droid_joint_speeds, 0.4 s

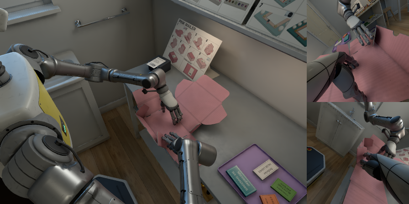R joints 31 57 -52 113 87 -52 -46, 494 -182 808, -1 9 -100, 0 100 9, 38, tips 30 105 101, 28 155 104, 5 163 114, -19 156 105. L joints 40 30 -49 97 66 -64 -28, 596 34 817, 1 -1 -100, -12 99 -1, 89, tips 10 2 134, 25 -104 136, 7 -103 134, -11 -105 131. Torso joints 771. Base. Camera 212 -545 1637, 32 63 -71, 86 -51 -7

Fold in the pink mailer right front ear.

[-0.11, 0.35, 0.19, -0.18, 0.57, -0.09, -0.62, 0.64, 0.000, 0.000, 0.000, 0.000, 0.000, 0.000, 0.001, -0.001, 0.004, 0.000, 0.000, 0.000, 0.00, 0.00, 0.00, 0.00, 0.00, 0.00, 0.00, 0.13, 0.000, 0.000, 0.000, 0.000, 0.000, 0.000, 0.000, 0.000, 0.000, 0.000, 0.000, 0.000, -0.002, 0.000, 0.000, 0.000]
